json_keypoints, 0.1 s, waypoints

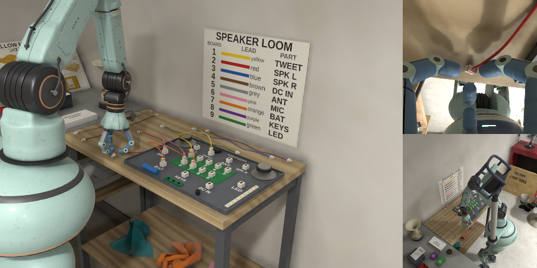R 288 124 14, -15 -3 -99, -32 -95 8, 25, tips 0 -21 133, 18 10 133, -17 10 132. Base. Camera -412 -900 603, 69 61 -39, 67 -74 2
{"arm": {"points": [306.1, 127.6, 132.8, 295.1, 145.0, 12.5, 280.9, 102.7, 16.0], "thumb": [0.0, -20.6, 132.8], "index": [17.8, 10.3, 132.5], "middle": [-17.4, 9.6, 132.4]}, "base": [0.0, 0.0, 0.000]}

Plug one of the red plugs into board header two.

{"arm": {"points": [313.3, 125.9, 143.7, 313.1, 145.1, 23.2, 294.0, 104.5, 25.1], "thumb": [0.0, -21.1, 132.7], "index": [17.2, 11.1, 132.7], "middle": [-16.9, 9.1, 132.4]}, "base": [0.4, 0.6, 0.000]}
